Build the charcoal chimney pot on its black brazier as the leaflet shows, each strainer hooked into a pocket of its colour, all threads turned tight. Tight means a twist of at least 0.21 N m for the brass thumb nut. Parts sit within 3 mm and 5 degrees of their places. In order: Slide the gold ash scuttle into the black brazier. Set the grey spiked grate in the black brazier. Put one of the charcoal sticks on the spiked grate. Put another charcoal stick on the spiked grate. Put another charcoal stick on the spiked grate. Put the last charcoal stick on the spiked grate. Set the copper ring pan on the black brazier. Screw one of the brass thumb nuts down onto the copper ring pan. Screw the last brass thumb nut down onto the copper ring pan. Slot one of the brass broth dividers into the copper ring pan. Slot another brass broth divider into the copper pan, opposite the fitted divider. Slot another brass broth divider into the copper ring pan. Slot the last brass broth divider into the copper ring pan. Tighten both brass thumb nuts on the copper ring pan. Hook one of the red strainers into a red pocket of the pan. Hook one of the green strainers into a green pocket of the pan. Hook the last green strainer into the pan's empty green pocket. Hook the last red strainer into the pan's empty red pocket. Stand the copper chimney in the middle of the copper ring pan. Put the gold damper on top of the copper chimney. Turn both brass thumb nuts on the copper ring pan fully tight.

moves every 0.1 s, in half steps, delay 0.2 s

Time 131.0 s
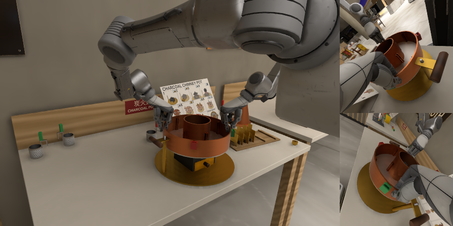C521 R564607490500600500400500497000t518544634i518556636m507549568r489547560e645494512 L492608486501600500400501495000t518455634i518443636m507451568r489454560e466514415

R500500497t505536480 L499498494t503465481
Rt505536480 Lt503465481
R500492497t505536480 L500492497t503465481
Rt505536480 L500492497t503465481
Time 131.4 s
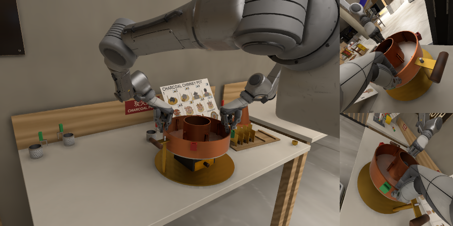C521 R564608489500600500400500496000t518544634i518556636m507549568r489547560e645496513 L492609486501600500400501495000t518455634i518443636m507451568r489454560e466516415

Rt505536480 Lt503465481
Rt505536480 Lt503465481
Rt505536480 Lt503465481
Rt505536480 Lt503465481
R502494497t505536480 Lt503465481
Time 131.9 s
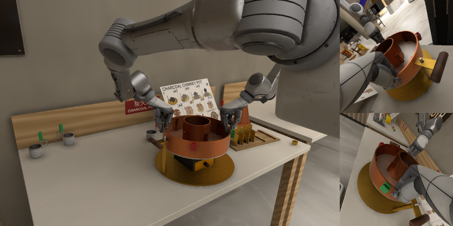C521 R564608490500600500400500496000t518544634i518556636m507549568r489547560e645495513 L492609486501600500400501495000t518455634i518443636m507451568r489454560e466516415

Rt505536480 L501494496t503465481
R502496497t505536480 L501496496t503465481
R501498496t505536480 L501498496t503465481
Rt505536480 Lt503465481
R502500497t505536480 Lt503465481
Rt505536480 Lt503465481
R500492497t505535480 L501492496t503465481
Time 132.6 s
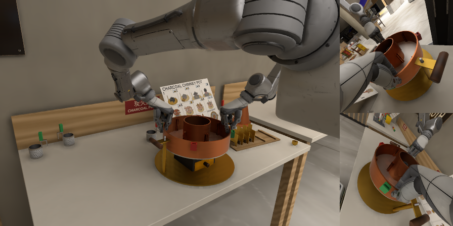C521 R564609489500600500400500496000t518545634i518556636m507549568r489547560e646496513 L492609486501600500400501495000t518455634i518443636m507451568r489454560e466516415

Rt505535480 Lt503465481i509541474
R500494497t505536480 Lt503465481
Rt505536480 Lt503465481
Rt505536480 Lt503465481
Rt505536480 Lt503465481
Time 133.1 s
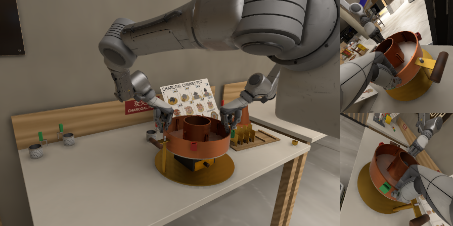C521 R564608490500600500400500496000t518544634i518556636m507549568r489547560e646495512 L492609486501600500400501495000t518455634i518443636m507451568r489454560e466515415

R501498496t504531485i507466481 L501498496t502470485i508536480
R502498497t501514495i502485494 Lt500487495i503516494
Rt500499500i500501500 Lt500501500i500499500
hold
Li499499500
Rt500500499i500500499 Lt500500499
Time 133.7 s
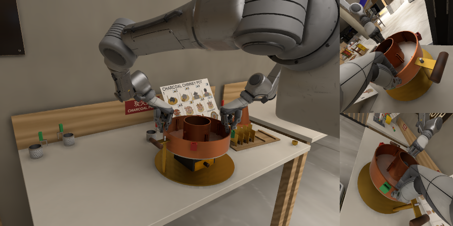C521 R564608489500600500400500496000t517544634i518556636m507549568r489547560e646496512 L493609486501600500400501495000t518455634i518443636m507451568r489454560e466516415

Rt500498499i500501499 L500498497t500502499i500499499
Rt499494500i499506499m500500502r500499502 Lt499506500i499495499m500500502r500501502
R500498497t498490500i499511499m500499505r500498505 Lt498510500i499490498m500501505r500501506
Rt498489501i498513500m500497506r500499506 Lt499507501i499490499m500502508r500501506
